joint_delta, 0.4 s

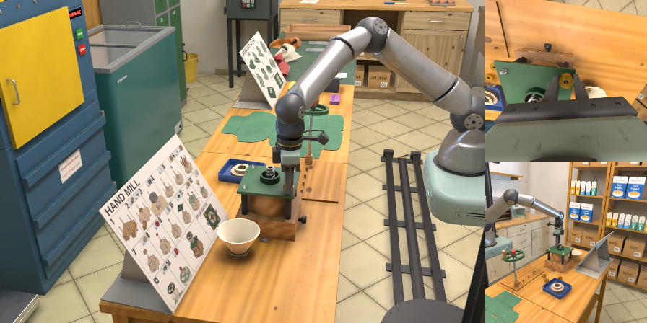R joints 3 50 55 88 -44 65 -131, 533 300 166, 0 1 -100, -21 98 0, 27. Torso joints 576. Base. Camera 382 1473 851, 20 -87 -46, -98 -22 -2

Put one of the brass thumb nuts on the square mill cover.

R486489472501521485608473 B500500500
